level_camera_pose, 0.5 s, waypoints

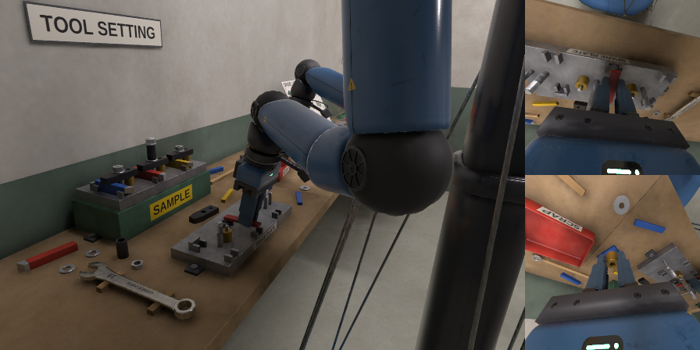R 76 262 966, -23 97 -10, 41 0 -91, 21. L -21 314 635, -19 98 9, -44 0 -90, 15. Base. Camera 375, 1 33 94, 100 -3 0
R519565492477597490541500409021 L495579409481598509456500410015 B500500500

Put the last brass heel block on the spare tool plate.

R508568450482597481573500432013 L495578409481598509456500410009
